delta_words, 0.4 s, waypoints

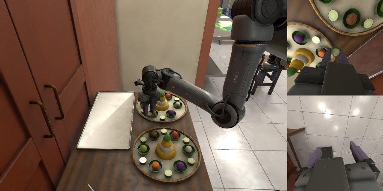R 817 611 1112, 0 100 0, 97 0 24, 94. L 26 588 733, -1 100 0, -87 -1 -49, 28. Base. Camera 1462, 0 55 83, 100 0 0

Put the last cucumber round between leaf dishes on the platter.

R right 0 L right 125 away 63 tipaway 0 close 2 B500500500
